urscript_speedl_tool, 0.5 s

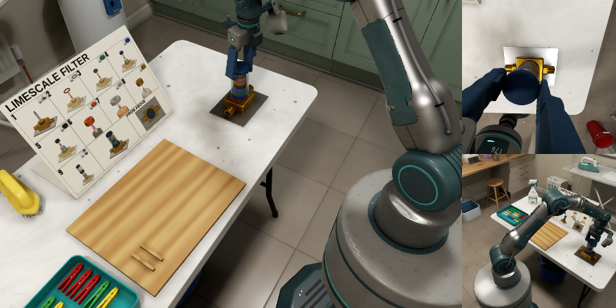R 46 736 983, 0 100 0, 72 0 69, 57. Base. Camera 876, 0 76 65, 100 0 0

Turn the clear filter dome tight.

speedl(in_tool([0.000, 0.000, 0.000, 0.00, 0.00, 0.00]), a=5)
rq_move(62)
set_base([0.000, 0.000, 0.000])
